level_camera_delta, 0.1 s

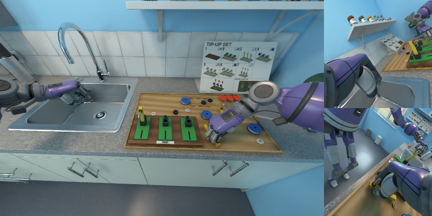R 217 396 231, 0 100 0, -97 0 -24, 9, tips 15 35 124, 24 58 126, 6 59 125, -10 42 57. L -318 308 369, 42 87 27, -64 49 -59, 0, tips 21 -44 80, 17 -48 125, 6 -43 74, -10 -40 66. Base. Head 2 44. Camera 423, 0 69 72, 100 0 0

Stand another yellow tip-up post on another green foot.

R496471504498514504491t502521492i498488496m500490495r500501499 L500501500500500500500t500500500i500500500m500500500r500500500 B500500500
